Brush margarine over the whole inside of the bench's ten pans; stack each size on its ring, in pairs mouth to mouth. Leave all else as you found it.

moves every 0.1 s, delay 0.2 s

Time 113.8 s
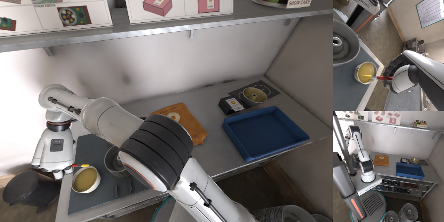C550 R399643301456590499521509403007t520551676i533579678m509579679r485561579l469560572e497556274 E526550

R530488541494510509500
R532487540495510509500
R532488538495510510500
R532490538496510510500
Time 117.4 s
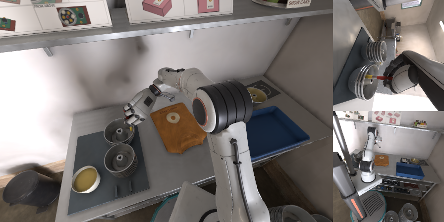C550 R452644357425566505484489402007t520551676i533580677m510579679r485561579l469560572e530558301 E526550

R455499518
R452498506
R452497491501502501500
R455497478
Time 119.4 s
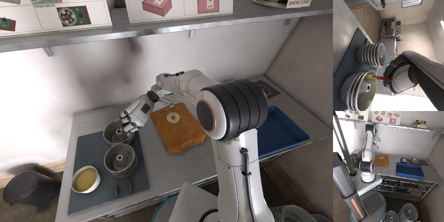C550 R451644349425566506483489402007t520551676i533580677m510579680r485561579l469560572e530552294 E526550

R474505538t504526490m499491496
R467504528
R477502514
hold
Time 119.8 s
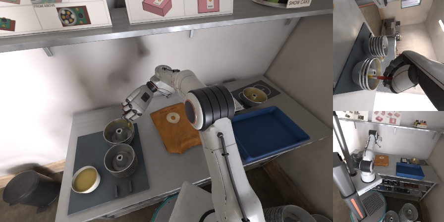C550 R448647366426567504483488402007t521551676i533580677m510579679r485561579l469560572e526567307 E526550

R500498500
hold
hold
hold
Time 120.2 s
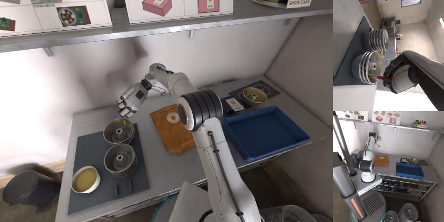C550 R440648372426567505483489402007t521551676i533580678m509579679r485561579l469560572e524572310 E526550

R500499500
hold
Rt502526490i497483493
hold
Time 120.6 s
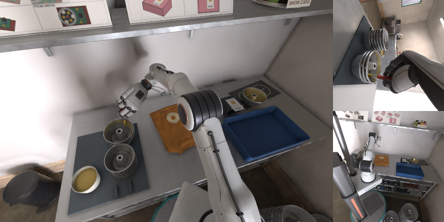C550 R440648372426567506483489402007t522551676i533580678m509579679r485561579l469560572e524572310 E526550

hold
R481501500
R462503499
R454505490
R460504479
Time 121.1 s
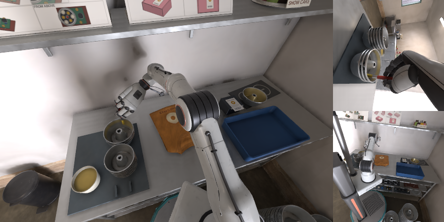C550 R434648373426567505483488402007t521551676i533580677m509579679r485561579l469560572e522574311 E526550

R469503468
R478503461
R491503458
R502504457
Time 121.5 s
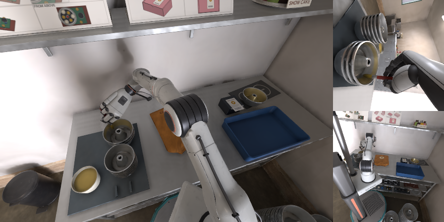C550 R420651365426567505483489402007t521552676i533580677m509579680r485561579l469560572e514575307 E526550

R515504459
R525504464
R534504474
R539504484
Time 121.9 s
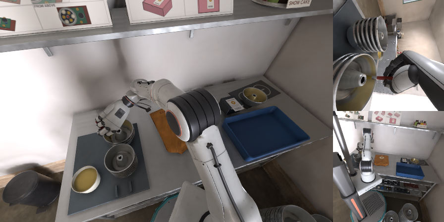C550 R421653345426567507482490402007t520552676i533580677m509580680r485561579l469560572e516561297 E526550

R541504497
R541504507
R537503518
R531501526
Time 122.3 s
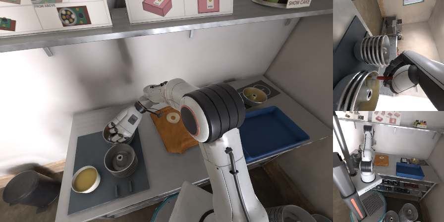C550 R435655340425566507482490402007t520552676i533580677m509580680r485561579l469560572e523553293 E526550

R522500534
R512500538
R500500539
R489500538
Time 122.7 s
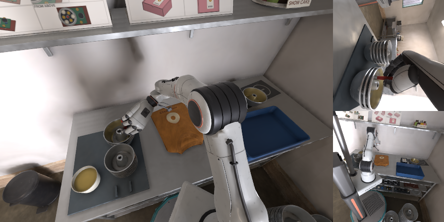C550 R448656350425566506483489402007t520552676i533580677m509580680r485561579l469560572e528557299 E526550

R478499532
R470499525
R463499515
R460499505
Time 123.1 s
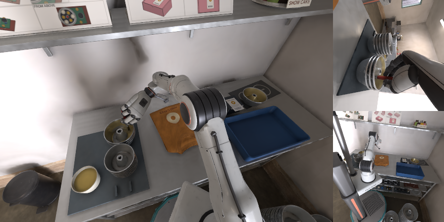C550 R442656368426567504483488402007t520552676i533580677m509579680r485561579l469560572e525569308 E526550

R461498493
R464498482
R471497472
R480498465
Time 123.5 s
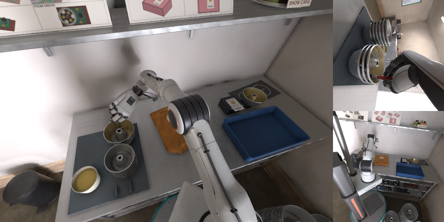C550 R426656368426567505483488402007t520552676i533580677m509580680r485561579l469560572e517578311 E526550

R491498461
R501498459
R513498461
R523499466
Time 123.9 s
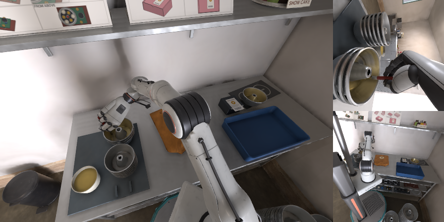C550 R418656354426567506482489402007t520552676i533580677m509580680r485561579l469560572e514569304 E526550

R532499473
R534499482
R523499490
hold
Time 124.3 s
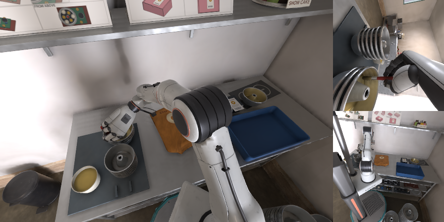C550 R429656341425566507482490402007t519552676i533579677m509581680r485561579l469560572e519557295 E526550

hold
Rt505519494i498488496m500491496
R504499500t505518494i498489496m500492496
R518499503
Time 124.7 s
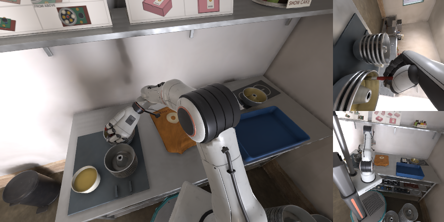C550 R432656339426567506482489402007t519552676i533579677m509581680r485561579l469560572e522554293 E526550

R530499508t505520493i498488495
R526496518t505522492i498487495m499490495
R511494527t505525491i497485494m499488494
R499493525t505526490
